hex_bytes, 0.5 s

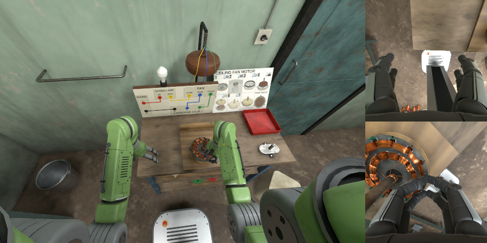R 160 743 310, -6 100 -4, 70 1 -72, 0, tips 19 -1 144, 18 7 146, -18 6 147, -18 -5 147. L -195 638 257, 0 100 0, 99 0 11, 126, tips 18 74 147, 18 -74 147, -18 -74 147, -18 74 147. Base. Camera 825, 0 80 60, 100 0 0

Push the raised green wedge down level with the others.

7FB8078197FC7ED815FFC8008008008007ED7F18008008008008008007FB7FC7FE800800800000800800800800800800800800800800800800800800800
